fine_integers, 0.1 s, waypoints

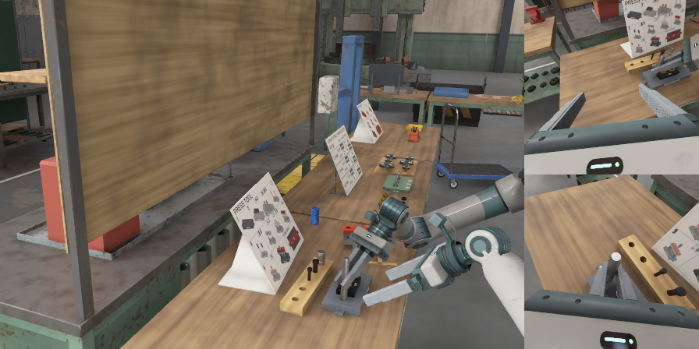R 673 117 88, 52 44 -74, 64 -77 0, 19. L 583 381 233, 72 -30 -63, -39 -92 0, 128. Base. Camera 665 1400 798, 19 -94 -29, -98 -20 2
67341,11696,8781,-25499,-9280,-9911,1937,58290,38142,23312,26325,-5269,12630,12800,0,0,0

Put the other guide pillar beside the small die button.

67310,11635,7562,-25490,-9295,-9914,0,58279,38108,23331,26295,-5250,12655,12800,-8,25,2
